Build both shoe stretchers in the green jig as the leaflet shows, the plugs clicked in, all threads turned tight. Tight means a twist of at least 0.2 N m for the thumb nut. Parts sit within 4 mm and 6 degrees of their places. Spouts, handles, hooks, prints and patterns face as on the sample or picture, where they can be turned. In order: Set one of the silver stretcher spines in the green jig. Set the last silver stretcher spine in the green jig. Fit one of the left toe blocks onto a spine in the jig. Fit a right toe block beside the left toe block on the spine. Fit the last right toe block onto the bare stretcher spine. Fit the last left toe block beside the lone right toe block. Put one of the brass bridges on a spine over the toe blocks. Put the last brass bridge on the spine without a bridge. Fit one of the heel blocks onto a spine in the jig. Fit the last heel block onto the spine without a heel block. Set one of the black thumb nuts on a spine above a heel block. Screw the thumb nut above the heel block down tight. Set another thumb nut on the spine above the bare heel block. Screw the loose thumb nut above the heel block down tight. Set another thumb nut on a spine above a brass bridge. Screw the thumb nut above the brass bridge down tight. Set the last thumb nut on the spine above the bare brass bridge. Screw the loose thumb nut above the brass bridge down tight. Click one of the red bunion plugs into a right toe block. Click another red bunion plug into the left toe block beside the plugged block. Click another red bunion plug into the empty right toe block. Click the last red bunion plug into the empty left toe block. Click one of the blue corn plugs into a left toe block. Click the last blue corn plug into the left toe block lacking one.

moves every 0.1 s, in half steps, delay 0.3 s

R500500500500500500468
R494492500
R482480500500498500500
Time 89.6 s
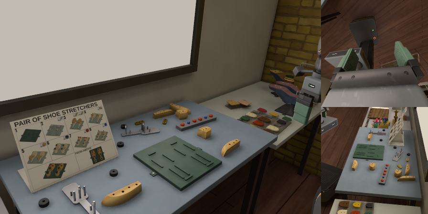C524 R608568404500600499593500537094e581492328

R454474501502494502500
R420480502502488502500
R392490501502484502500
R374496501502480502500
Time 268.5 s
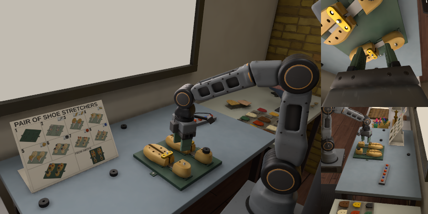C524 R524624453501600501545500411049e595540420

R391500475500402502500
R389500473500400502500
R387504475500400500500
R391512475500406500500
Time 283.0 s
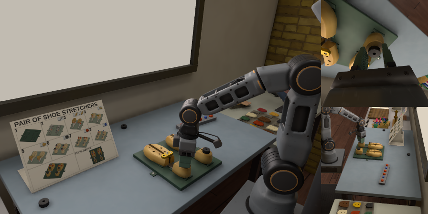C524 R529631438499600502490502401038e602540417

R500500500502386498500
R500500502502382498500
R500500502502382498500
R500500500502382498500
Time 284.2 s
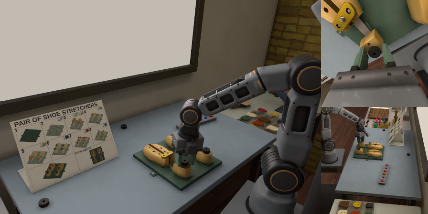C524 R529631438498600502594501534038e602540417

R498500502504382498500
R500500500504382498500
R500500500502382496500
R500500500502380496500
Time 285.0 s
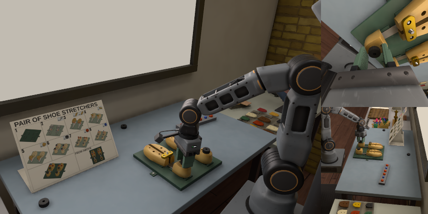C524 R529631438499600502454498589038e601540417

R500500500502382498500
R500500500502382498500
R500500500502380498500
R500500500504382498480
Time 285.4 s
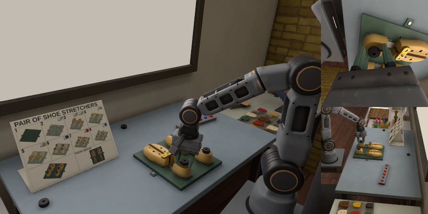C524 R529631438498600502403498524038e602540417

R500498500504382498500
R500500500504390498500
R500500500502428498500
R500500500
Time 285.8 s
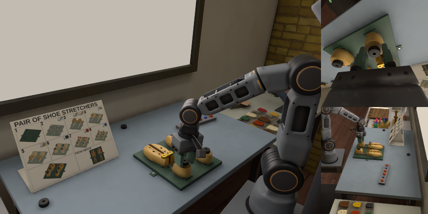C524 R529631438498600502418500443038e602540417

R500500500500494500500
hold
hold
hold
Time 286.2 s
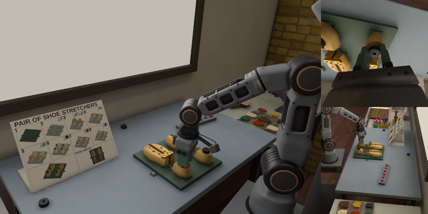C524 R529631438498600502458501409029e602540417

R500500500498548500500
R500500500498596502500
R500500500498618502500
R498500500496618504500
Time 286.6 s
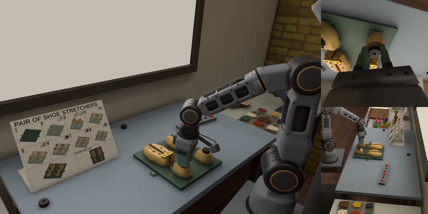C524 R529631438498600502456501410028e602540417

R498500500496618504500
R498500500496620504500
R498500500496620506500
R498500500498620506500
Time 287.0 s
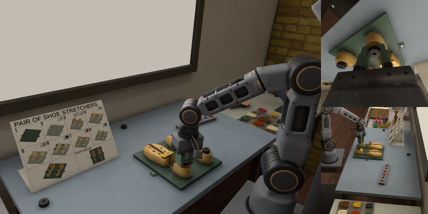C524 R529631438499600503404500471028e601540417

R496500500498618506500
R496500500500618508500
R496500500500620508500
R496500500500622508500
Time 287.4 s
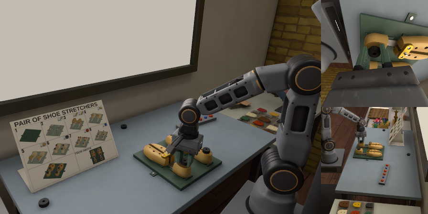C524 R529631438501600502415500553028e601540417

R498500500500620506500
R498500502500618504500
R498500502500618504500
R498500502500620504500
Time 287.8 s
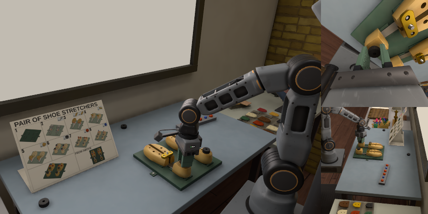C524 R529631438499600501484499599028e601540417

R498500502498620504500
R498500500498618506500
R498500500498618506500
R498500500498620506500
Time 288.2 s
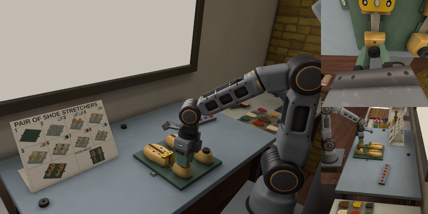C524 R529631438500600502564499577028e601540417

R498500500498620506500
R496500500500618506500
R496500500500620506500
R496500500500618506500
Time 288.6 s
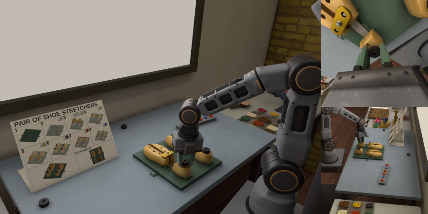C524 R529631438500600502600500504028e601540417

R498500502500620508500
R498500502502620508500
R498500502502620506500
R498500502502612504500
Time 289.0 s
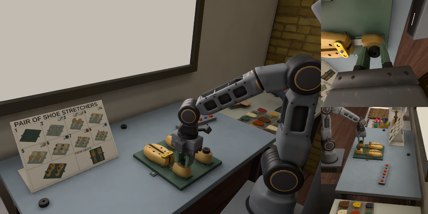C524 R529631438501600501569500428028e600540417

R500500500502572504500
R500500500502530502500
hold
hold
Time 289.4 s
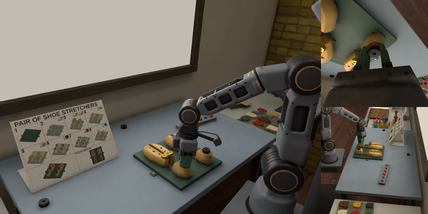C524 R529631438499600501496501400028e601540417

R500500500502500502510
hold
hold
hold
hold
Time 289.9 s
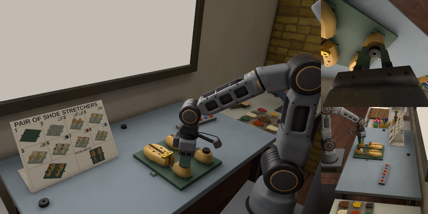C524 R529631438498600502490502401028e601540417

hold
R500500502500492500500
R500500502500452498500
R500500500502410498500
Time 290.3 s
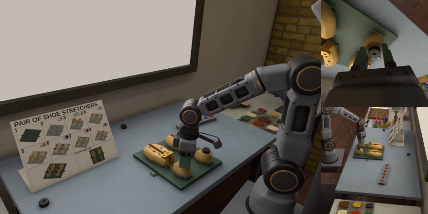C524 R529631438498600502490502401038e602540417

R500498500504386498500
R500498500504380498500
R500500500502380498500
R500500500502382496500
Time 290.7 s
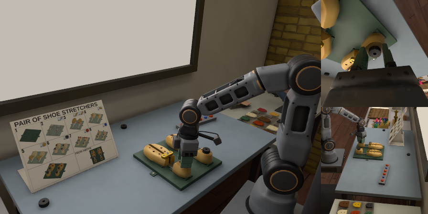C524 R529631438498600502521502402038e601540417

R500500500504382496500
R500500500504382498500
R500500500502380498500
R500500500502380498500
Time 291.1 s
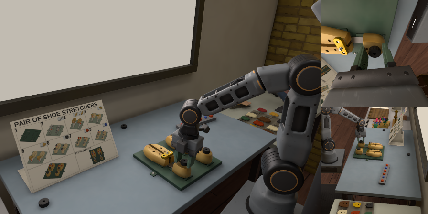C524 R529631438498600502588502452038e601540417

R500500500502382498500
R500500500502382498500
R500500502504382496500
R500500502504380496500
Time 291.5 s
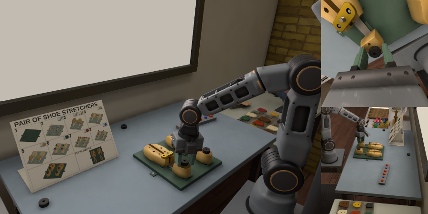C524 R529631438498600502594501535038e602540417

R500500500502382498500
R500500500502380498500
R500500500504380498500
R500500500504382498500
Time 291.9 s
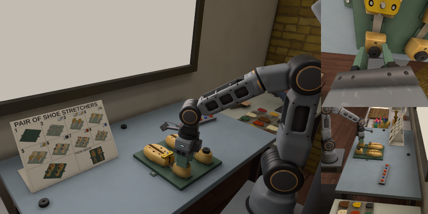C524 R529631438499600503537498593038e601540417

R500500500502382498500
R500500500502380496500
R500500500504382498500
R500500500504382498500
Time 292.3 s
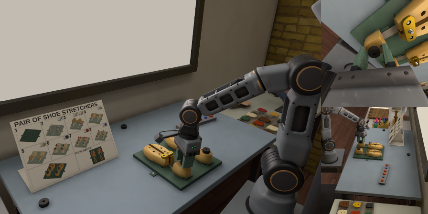C524 R529631438498600502454497589038e602540417

R500500500502380498500
R500500500502380498500
R500500500504382498500
R500500500504382498480
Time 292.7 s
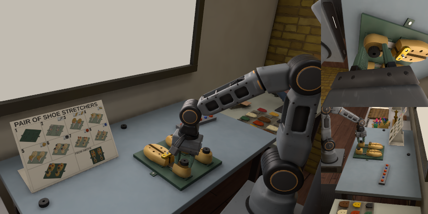C524 R529631438498600502403498524038e602540417

R500500500504382498500
R500500500502388498500
R500498500502428498500
R500500500500472498500
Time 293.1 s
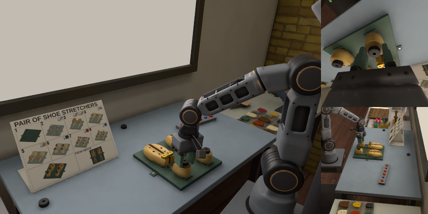C524 R529631438498600502418500443038e601540417

hold
hold
hold
hold
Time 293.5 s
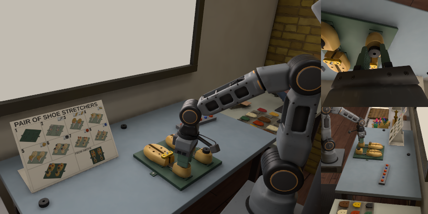C524 R529631438498600502459501409028e601540417

R500500500500548500500
R500500500498594502500
R500500500498618502500
R498500500496618502500
R498500500496620504500
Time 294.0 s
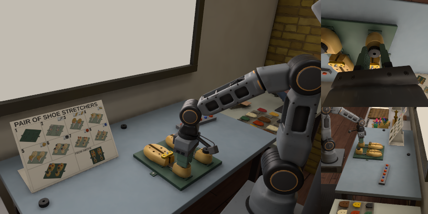C524 R529631438498600502440501420028e602540417

R498500500496620504500
R498500500496620506500
R498500500498618506500
R496500500498620506500
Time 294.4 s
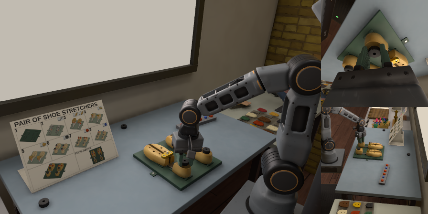C524 R529631438499600503400500492028e601540417

R496500500498620506500
R496500500500620508500
R496500500502620508500
R496500500502618508500
